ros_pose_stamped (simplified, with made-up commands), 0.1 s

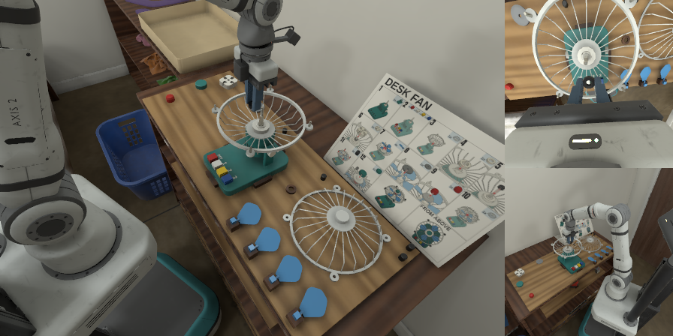R 513 -138 250, -1 0 -100, -42 -91 0, 21. Base. Camera 54 -438 674, 53 34 -78, 57 -82 3
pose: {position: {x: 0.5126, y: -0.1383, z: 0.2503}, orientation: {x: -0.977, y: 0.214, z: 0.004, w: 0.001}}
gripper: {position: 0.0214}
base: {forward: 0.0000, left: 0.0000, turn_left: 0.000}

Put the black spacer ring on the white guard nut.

pose: {position: {x: 0.5377, y: -0.1455, z: 0.2430}, orientation: {x: -0.979, y: 0.203, z: 0.002, w: 0.001}}
gripper: {position: 0.0004}
base: {forward: 0.0003, left: 0.0000, turn_left: -0.001}
